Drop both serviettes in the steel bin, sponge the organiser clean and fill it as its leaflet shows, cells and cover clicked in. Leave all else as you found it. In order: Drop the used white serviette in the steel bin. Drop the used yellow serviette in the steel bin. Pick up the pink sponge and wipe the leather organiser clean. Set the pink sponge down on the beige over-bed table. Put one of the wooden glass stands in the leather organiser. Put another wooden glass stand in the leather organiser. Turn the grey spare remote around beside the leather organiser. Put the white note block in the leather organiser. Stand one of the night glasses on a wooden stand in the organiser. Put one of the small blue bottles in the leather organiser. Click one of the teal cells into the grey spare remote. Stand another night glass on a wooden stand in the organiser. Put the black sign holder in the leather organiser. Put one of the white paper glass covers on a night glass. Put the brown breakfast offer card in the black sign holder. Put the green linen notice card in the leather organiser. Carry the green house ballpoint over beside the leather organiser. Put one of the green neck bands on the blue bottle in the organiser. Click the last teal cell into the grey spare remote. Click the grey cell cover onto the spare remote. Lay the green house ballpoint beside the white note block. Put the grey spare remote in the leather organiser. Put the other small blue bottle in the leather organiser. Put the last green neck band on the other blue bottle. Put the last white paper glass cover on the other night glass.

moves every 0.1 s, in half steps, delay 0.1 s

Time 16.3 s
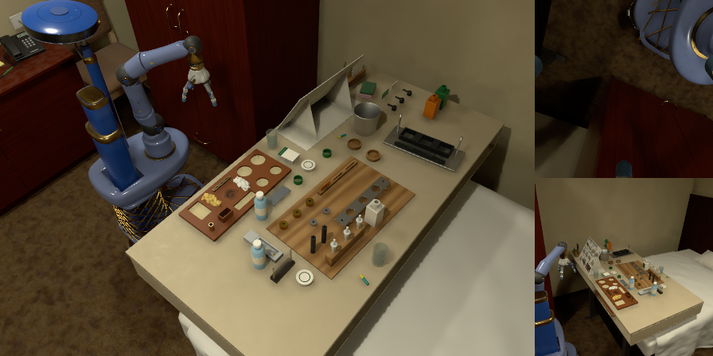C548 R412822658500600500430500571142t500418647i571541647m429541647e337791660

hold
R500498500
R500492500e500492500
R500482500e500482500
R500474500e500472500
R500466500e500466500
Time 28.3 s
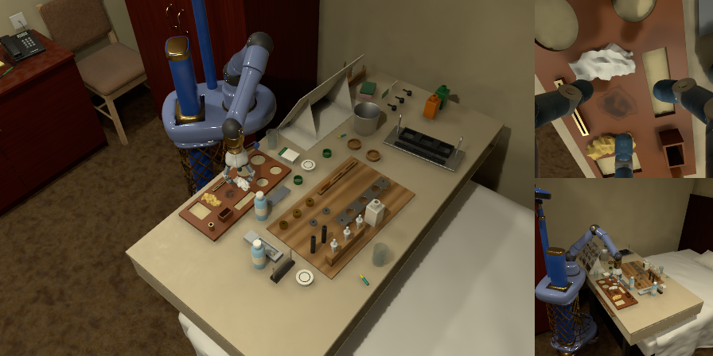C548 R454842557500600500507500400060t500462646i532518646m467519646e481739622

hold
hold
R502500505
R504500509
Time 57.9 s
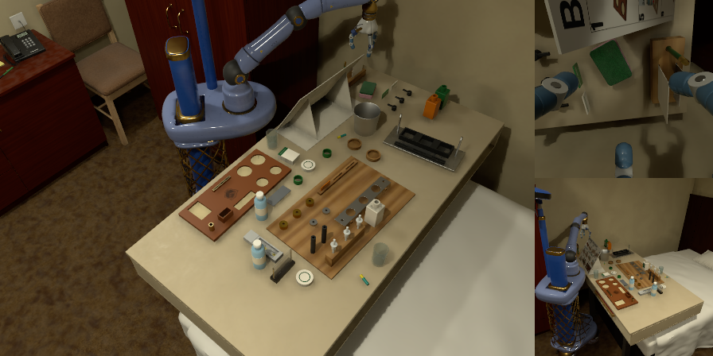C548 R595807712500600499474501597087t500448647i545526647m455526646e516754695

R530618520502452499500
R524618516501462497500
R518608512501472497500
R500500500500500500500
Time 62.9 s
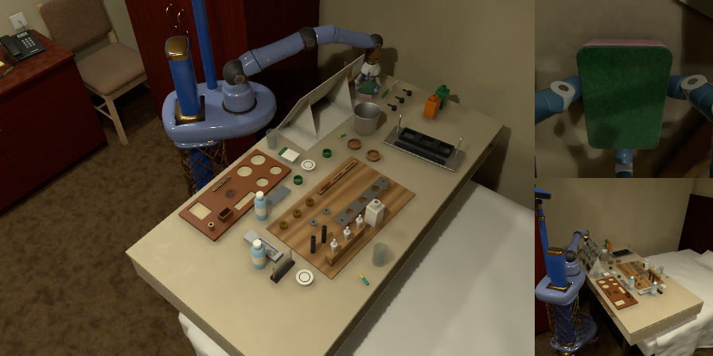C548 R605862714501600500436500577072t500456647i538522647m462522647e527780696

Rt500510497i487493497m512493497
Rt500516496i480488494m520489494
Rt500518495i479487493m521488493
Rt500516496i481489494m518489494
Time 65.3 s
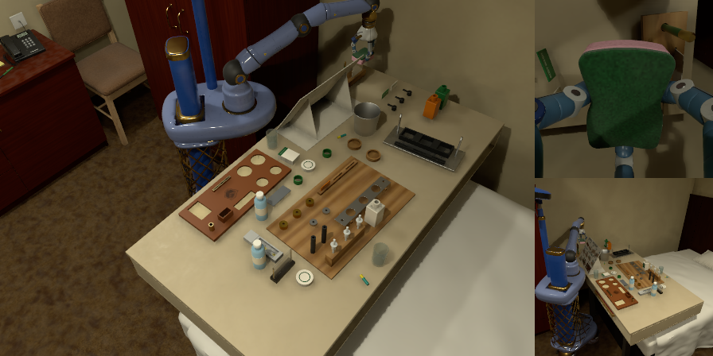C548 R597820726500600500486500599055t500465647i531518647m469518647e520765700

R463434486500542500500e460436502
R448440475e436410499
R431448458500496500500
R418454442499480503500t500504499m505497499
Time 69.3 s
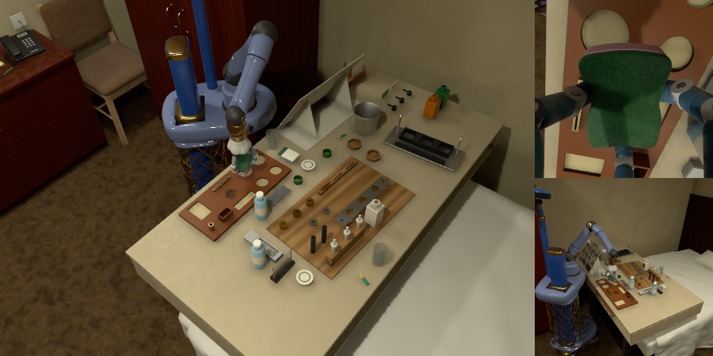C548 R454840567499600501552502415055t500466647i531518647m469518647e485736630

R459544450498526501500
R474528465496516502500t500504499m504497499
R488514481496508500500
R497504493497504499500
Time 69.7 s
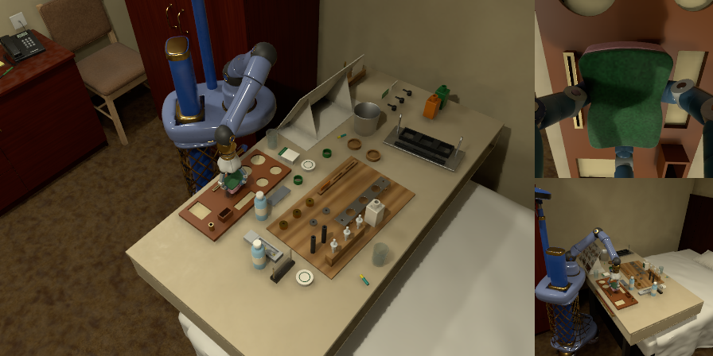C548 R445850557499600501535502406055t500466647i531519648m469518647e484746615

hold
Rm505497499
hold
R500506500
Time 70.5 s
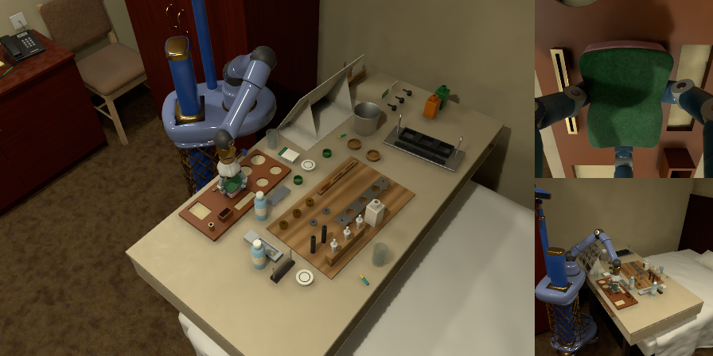C548 R445855556499600500534501406056t500465647i531519648m469518647e483748613

R503508501
R500502500498500501500
hold
hold
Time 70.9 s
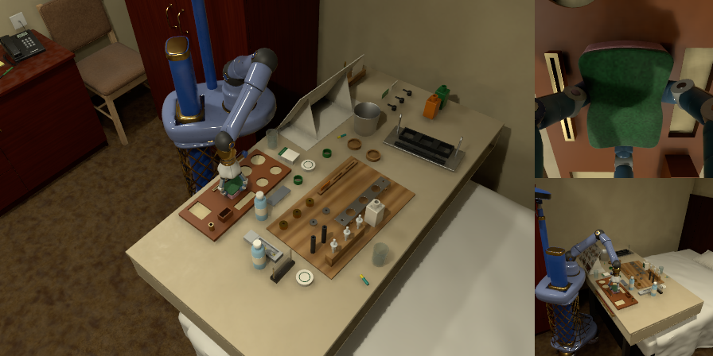C548 R445856556499600500534500406056t500465647i531519648m469518647e484749612

hold
R500502500
R502506499
R502510499
R500510500
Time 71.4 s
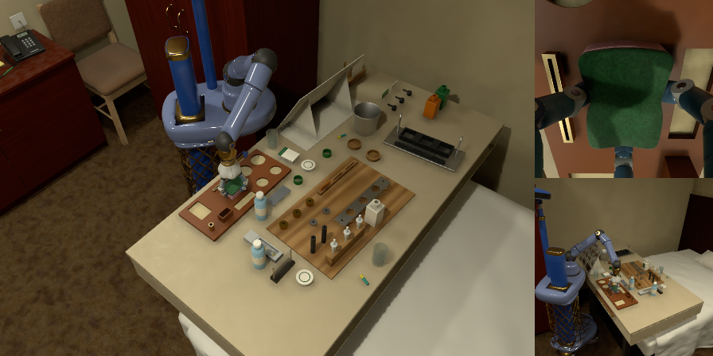C548 R445857556499600500534500406056t500465647i531519648m469518647e485750612

R500500500
Rt500505499i494496499m506497499
hold
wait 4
R496500495i495496499m505497499
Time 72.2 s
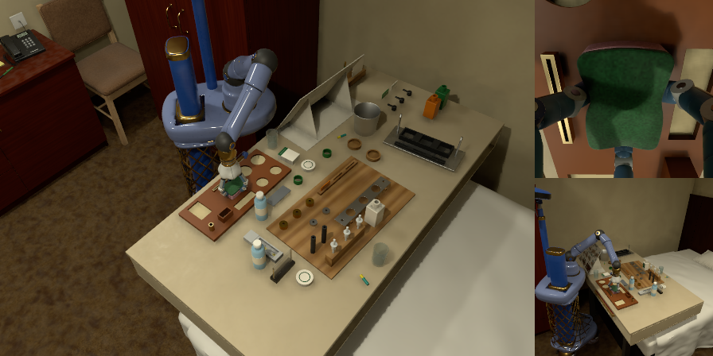C548 R445857556499600500534500406055t500465647i531519648m469518647e484750612

R490502487502500499500t500504499
R482504473
R474504461m504498499
R475504463i495497499
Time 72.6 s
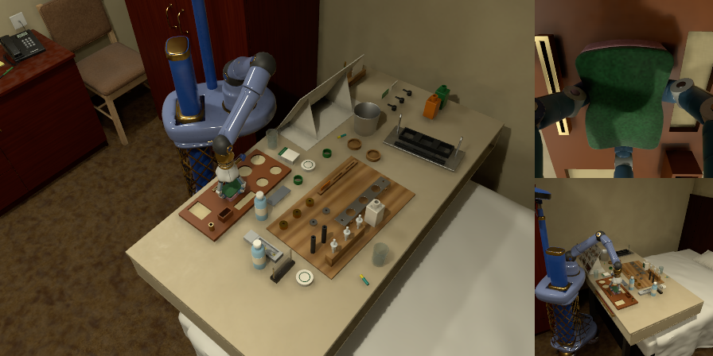C548 R443858552499600501534501406055t500465647i532518648m469518647e483752610

R481504471
R499502494
R519502518m504498499
R527502532t500505499i494497498m505497499
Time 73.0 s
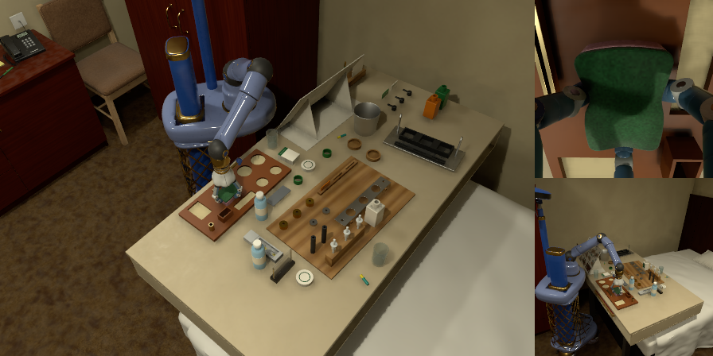C548 R440858548499600501534501406056t500465647i532518648m469518647e480755606

R529504536t500506499i493496498m506496499
R511504519i493495498m508496498
R488502497t500507498i493495498m508495498
R470504480t500505498
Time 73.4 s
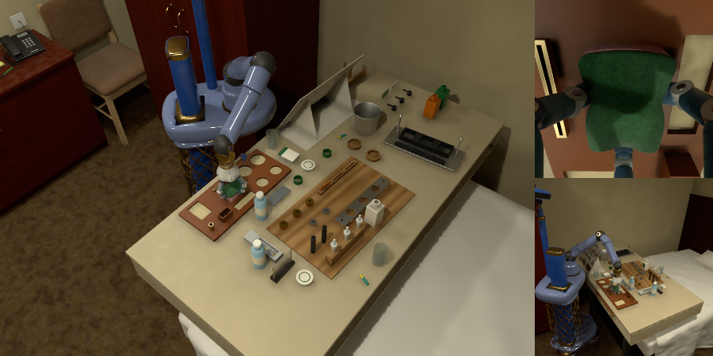C548 R444858553499600500534500406054t500466647i530519647m469518647e483751610

R462504473t500505499i494496499m505497499
R473504483t500504499i495497499
R493502503
R511502521500500500500t500504499
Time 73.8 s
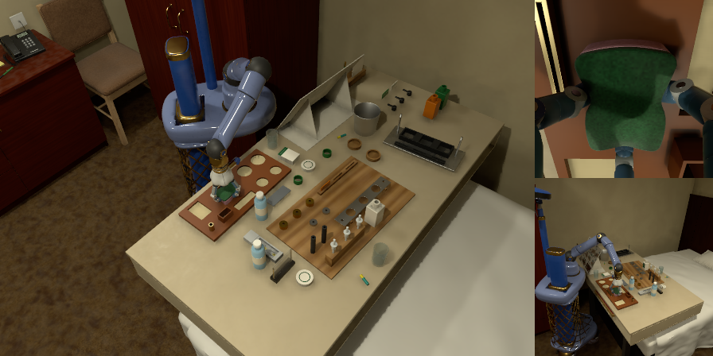C548 R438858549499600501534501406053t500466647i531518647m471517646e479754606

R526504535
R529504537i494495499
R526502530t500505499i493495499m506496499
R517502519t500506499m507496499
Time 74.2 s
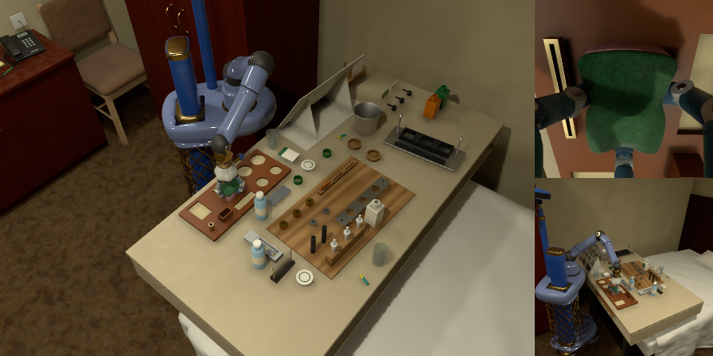C548 R443858555499600500534500406054t500466647i530519647m470518647e481751610

Ri493495498
Rt500505499i495495499m506496499
Rt500503499m505497499
Ri497496499
R502500504m504498499
R502494504
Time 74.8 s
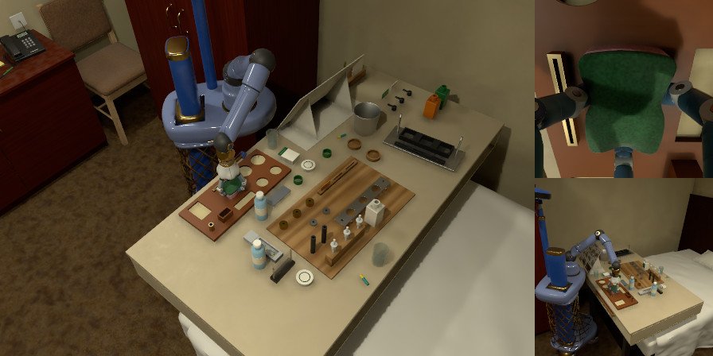C548 R444858557499600500534501406053t500467647i529519647m469518647e482749612

R508480509500494500500t500503499
R518466521500488500500t500504499i495496499m506497499
R529450537500482500500t500506499i492495498m508495498
R543436553500474500500t500508498i490494497m510494497
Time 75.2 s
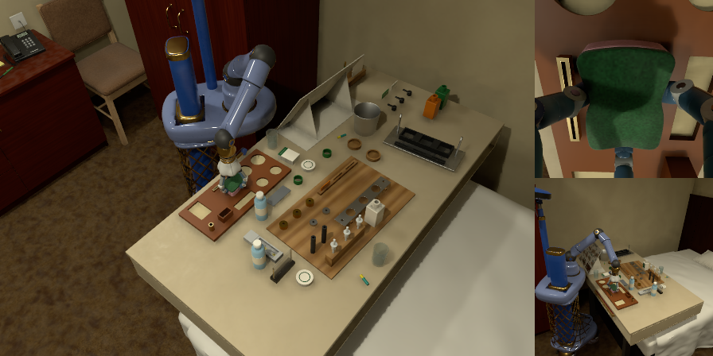C548 R446854559499600500538500408055t500465647i531518647m469518647e483746615

R553428566502466499500
R561426576502460499500i492495498m508496498e498434606
R562426578503458501500t500505499i494496499m506497499
R565424579503460501500t500504499i495496499m504498499
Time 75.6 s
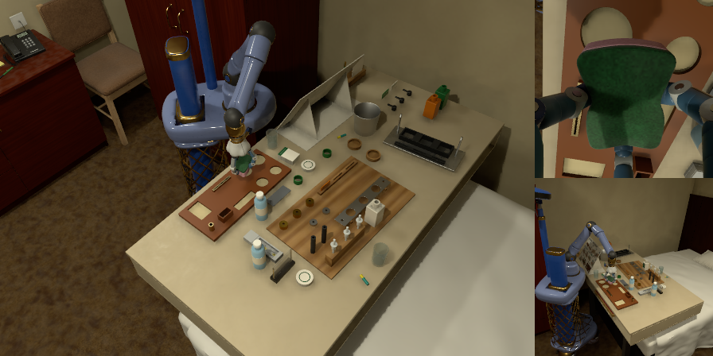C548 R457840572500600500559500419051t500467647i529518647m471516646e483732635

R563424579503460501500i495497499
R563426579503460501500t500503499i495497498m504498499
R560430578504460500500i496497499m503498500
R556434574504462500500t500503500e308482525
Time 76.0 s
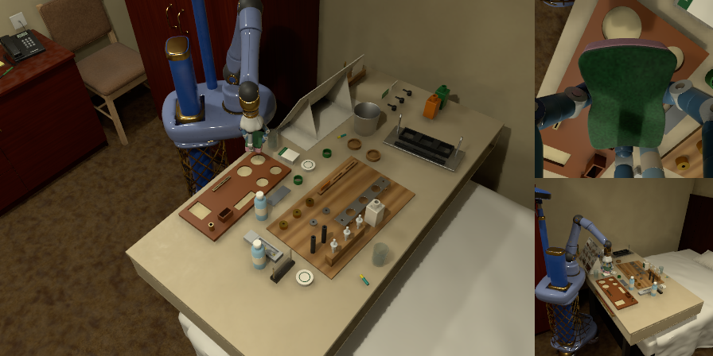C548 R471824588500600499580500440053t500466647i530518647m470517647e468719658

R552434569502464499500t500505499i494496498m506497498e340504504
R557424571500464500500t500506499i493495498m507496498
R563424579500460500500t500506499
R564424581502458499500t500505499i494496499m505497499
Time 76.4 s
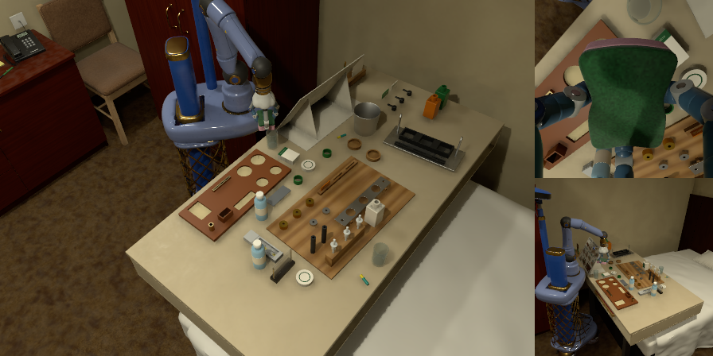C548 R483810604500600500593500464054t500466647i531518647m470518647e435718662

R564428581503458501500t500504499i495497499
R569436583503458501500m504497499
R572448586504456498500
R572464591504452498500m504498499
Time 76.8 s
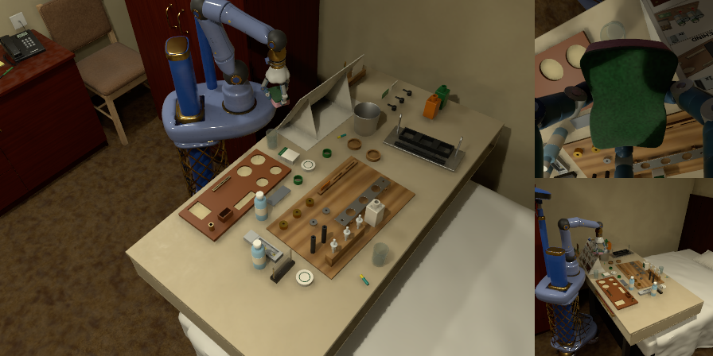C548 R497795621500600499600500495054t500466647i531519647m470518647e428720662

R576478594503450501500t500504499i495497499
R579490596502450499500
R581496600502450499500
R581498600504450498500
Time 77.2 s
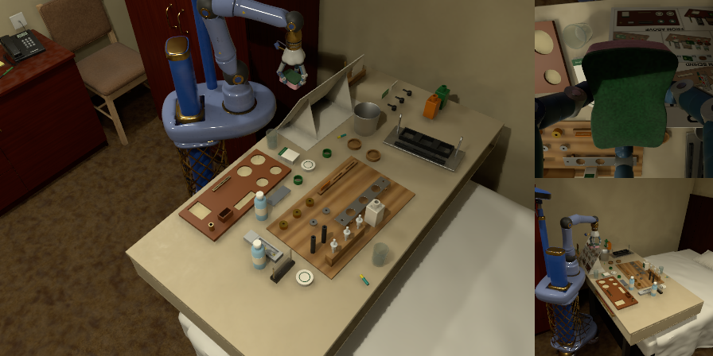C548 R513789640499600499595501530055t500466647i531519648m469518647e435718661

R583500601504448498500
R583502599502448499500m505497499
R581502600501448497500i495496499
R582502602503448497500
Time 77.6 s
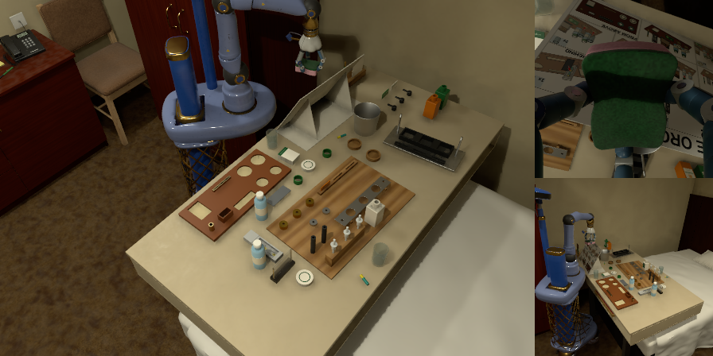C548 R530789661499600500578501563055t500466647i531519648m469518647e450717666

R580504598504448498500
R581508600502448499500
R580512598501450497500t500504499
R580518598501450497500m504497499
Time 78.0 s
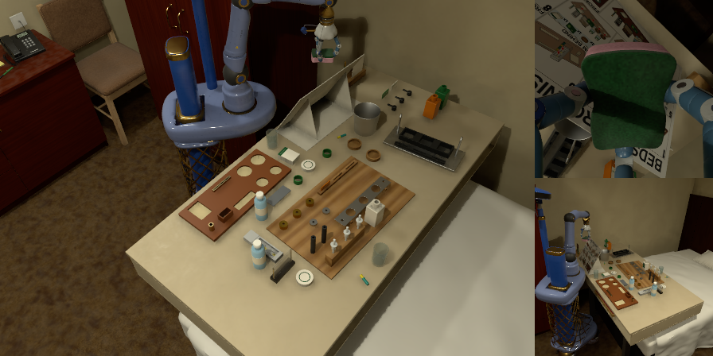C548 R548790682499600500549501587055t500466647i532519648m469518647e468719675

R579524596504452498500
R581530596504454498500
R582534593501462497500m505497499
R585538590501480497500
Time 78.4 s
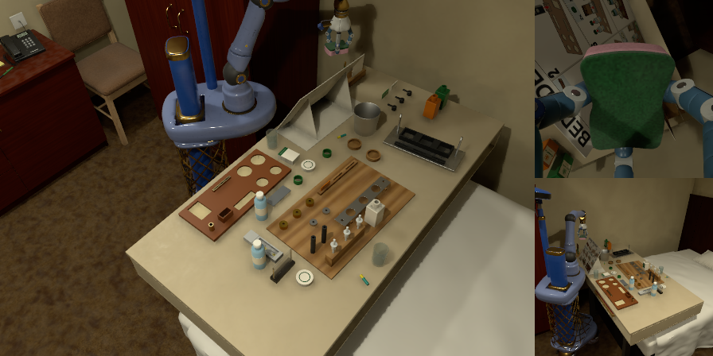C548 R565794702499600500516500599056t500465647i532519648m469518647e486726686

R587540584504498498500
R588542571504516498500
R583546560501520497500
R570554546501506497500
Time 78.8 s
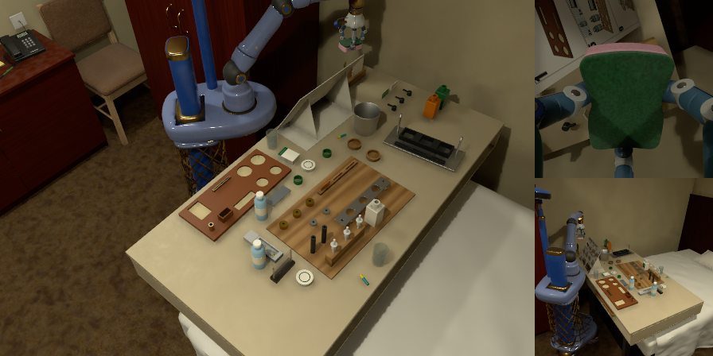C548 R583802719499600500512500599056t500465647i532519648m469518647e505743696

R556560528502484499500
R541568513504458498500
R531574506503440497500
R523572503501434497500
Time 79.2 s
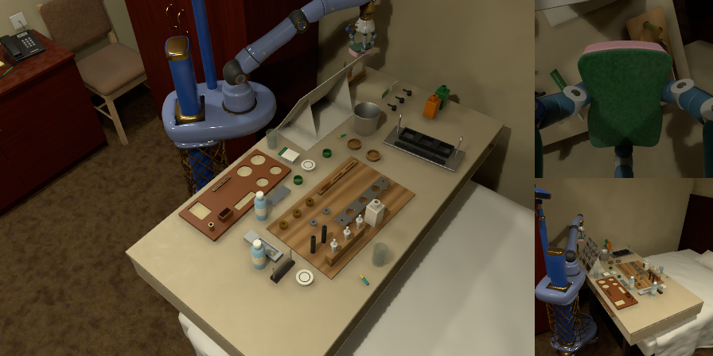C548 R595815726499600500500500600056t500465647i532519648m469518647e519762700

R522572501501432497500
R524572494501438497500
R522570490502448499500
R520566485502462499500
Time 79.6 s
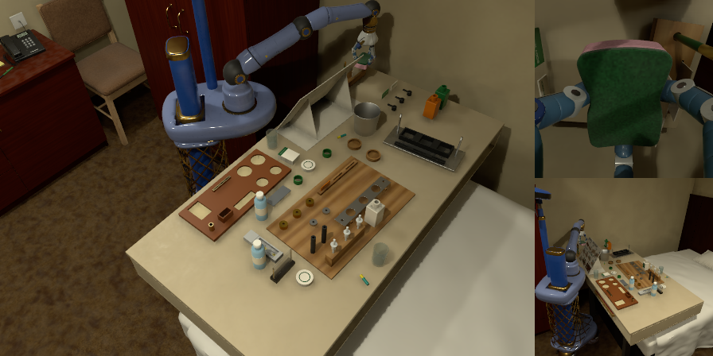C548 R600830726500600500454500589056t500465647i532519648m469518647e523769699

R519564479501476497500
R517558473501488497500
R516556471
R516552471e508522494
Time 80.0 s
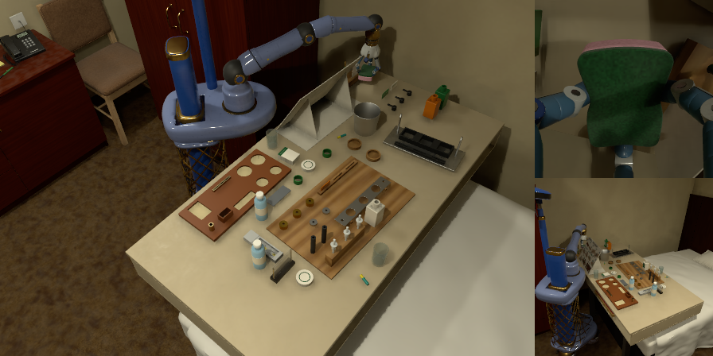C548 R604844722500600501436500577056t500465647i532519648m469518647e526775697

R513540475499500498500
R508528483
R504516489
R502508495
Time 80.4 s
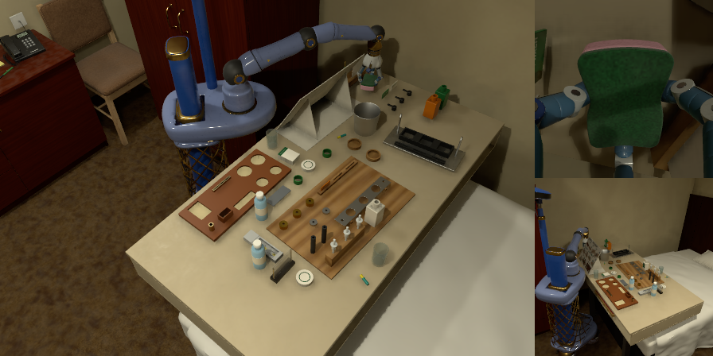C548 R606853716501600500436500577056t500465647i532519648m469518647e528780695

hold
hold
R500508500
R501520497
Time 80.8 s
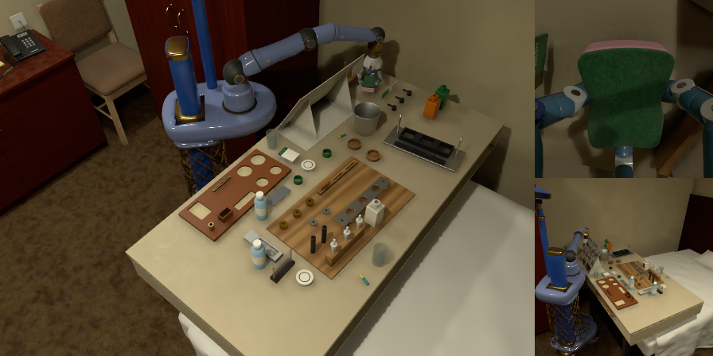C548 R607854716501600500436500577056t500465647i532519648m469518647e528780695

R503526497
R503522497
R501514497
hold
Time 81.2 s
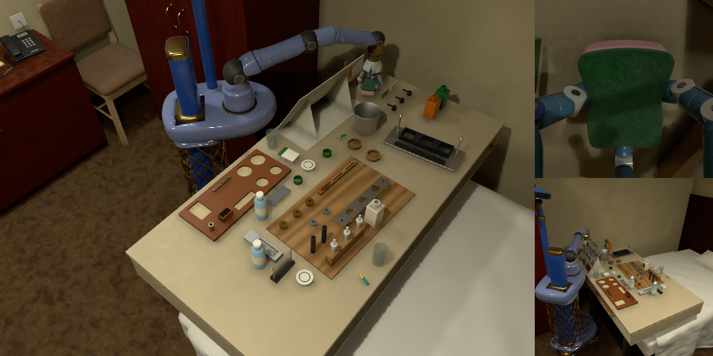C548 R607859715501600500436500577056t500465647i532519648m469518647e529782695

hold
R500498500
hold
R500504500
R500508500
R500510500
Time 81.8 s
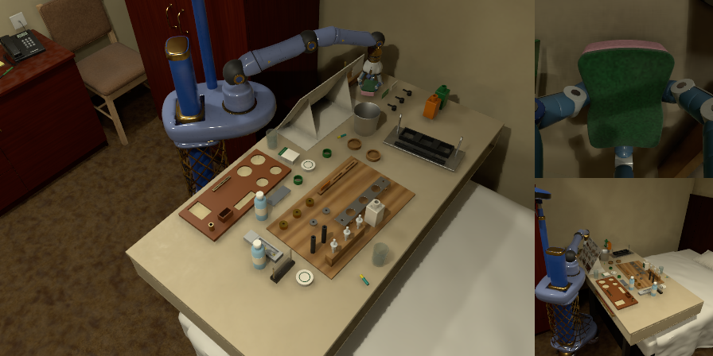C548 R607860715501600500436500577056t500465647i532519648m469518647e529783695

R500508500
R500510500
R500510500
R500510500
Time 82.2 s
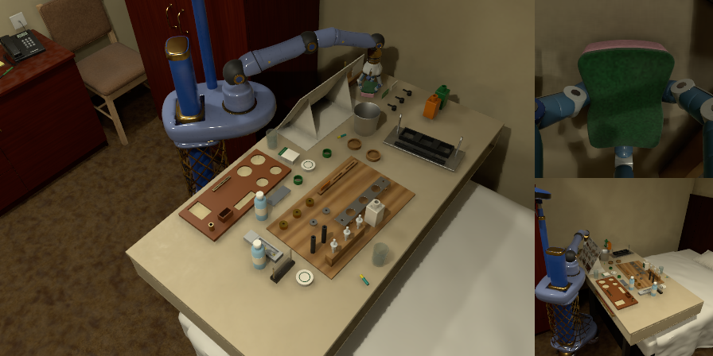C548 R607862715501600500436500577056t500465647i532519648m469518647e529784695

R500498500
hold
hold
hold
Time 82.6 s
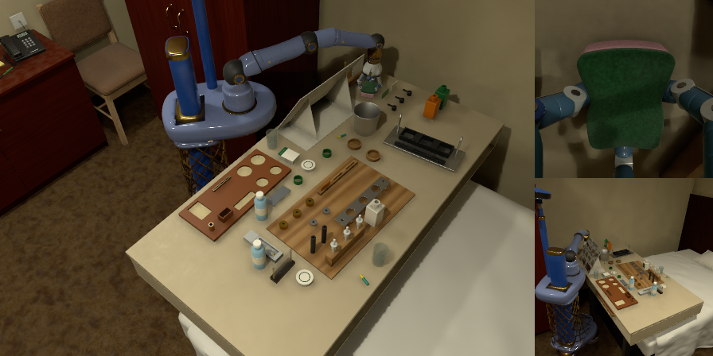C548 R607862715501600500436500577056t500465647i532519648m469518647e529784695

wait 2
Rt500503499m504498499
Rt500497500i501500499m499501500
Rt500489500i508504499m492505500
Rt500486499i511506499m489506499
Rt500489499i509505499m490506499
Ri507503499
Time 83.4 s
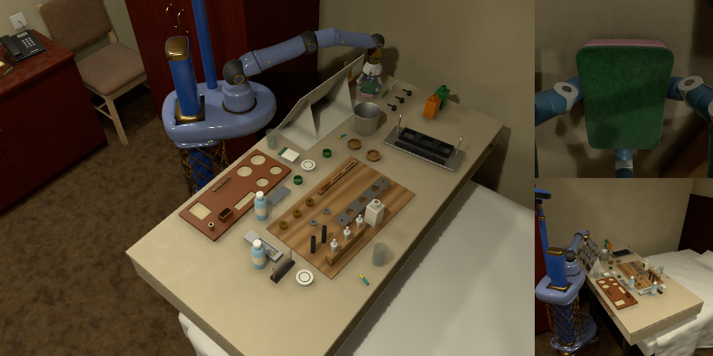C548 R607862715501600500436500577073t500455647i539523647m462522647e529784695

Rt500498500i502501500m497501500
hold
Rt500501500m501500500
Rm501500500
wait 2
R500494500
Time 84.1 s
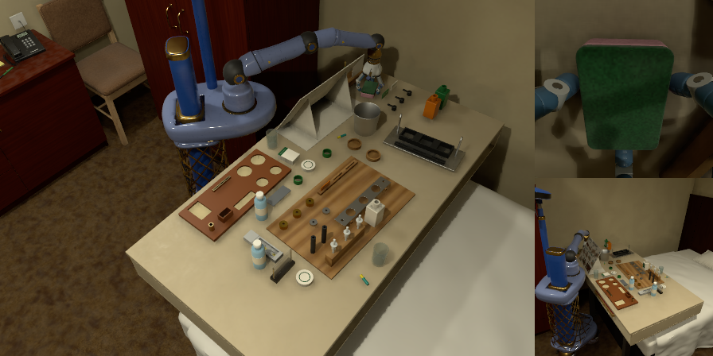C548 R607862715501600500436500577084t500450646i543525647m456525647e529784695

R500486500
R498476501
R497464503t500503500i498499500m502499500
R492448512499502503500t500502500i497498500m503498500
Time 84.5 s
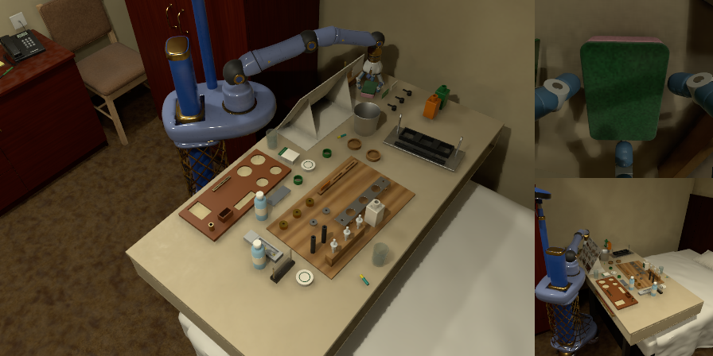C548 R607859715501600500436500577084t500450646i543525647m457525647e529782695

R488434523t500508500i490494499m510494499
R482422534500506500500t500501500i499500500m501500500
R477414538500514500500t500507499i492496499m508495499
R475412533500526500500t500499500i502501500m498501500
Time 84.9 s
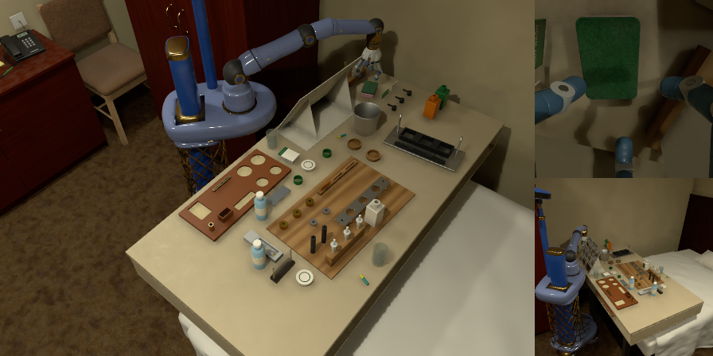C548 R604844721501600500439501579073t500455647i538522647m462522647e526776697

R476418526501538502500i502501500m498501500
R475422513501552502500
R476426506499562503500t500498500
R478426501499566503500
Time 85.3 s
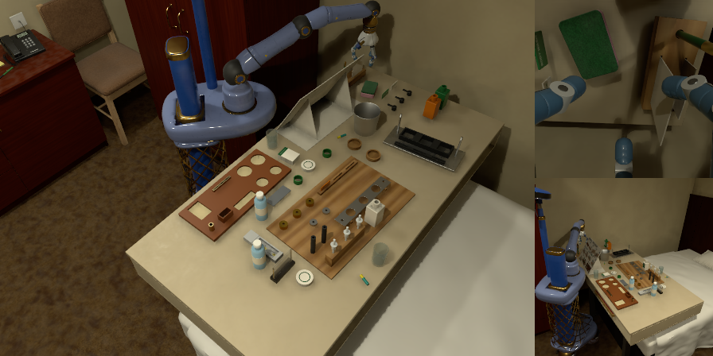C548 R599826726501600500468500595074t500455647i539523646m461523646e522767699

R478428499501566502500
R473432492501562502500
R465432485499558503500
R456438469499546503500
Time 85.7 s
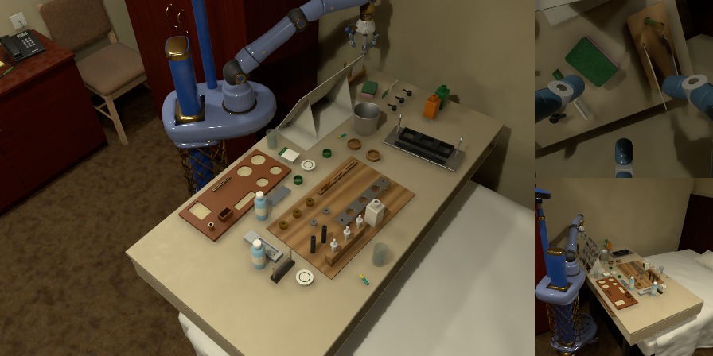C548 R594811725501600500515499599076t500454646i540523646m460523646e517759699

R444444452500534500500
R432448434500522500500
R427452418498516501500e418414468
R432458410499512503500
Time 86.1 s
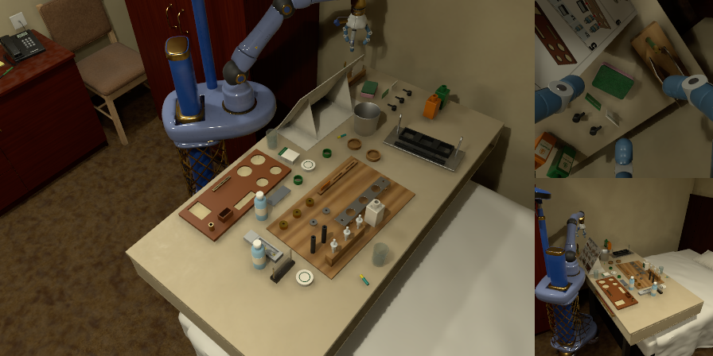C548 R581799713501600501538499593076t500454646i540523646m460523646e504741695

R437466405499512503500
R444474396499512503500
R450482391499512503500
R462490388499512503500
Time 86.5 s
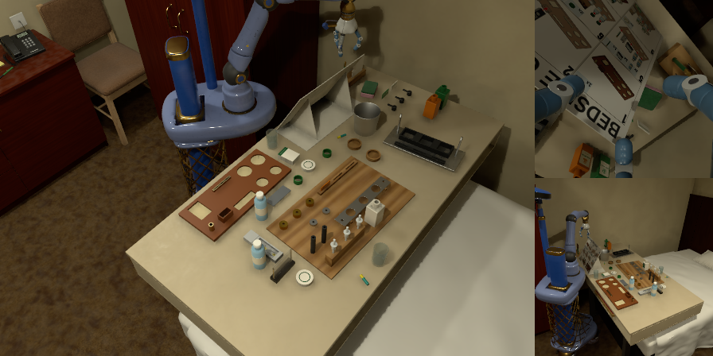C548 R568793692501600501547499588076t500454646i540523646m460523646e488727685

R473494383496514502500
R485498380496514502500
R495500384498514501500
R503502392499512503500
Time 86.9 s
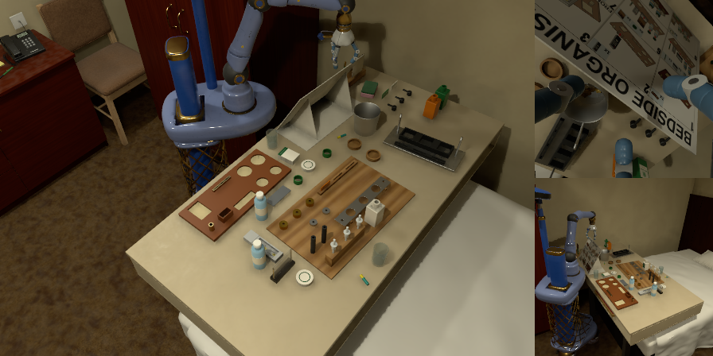C548 R562792667500600500556500583076t500454646i540523646m460523646e481723677

R510506402498510501500
R514518422498508501500
R514528437500508500500
R513542451500506500500
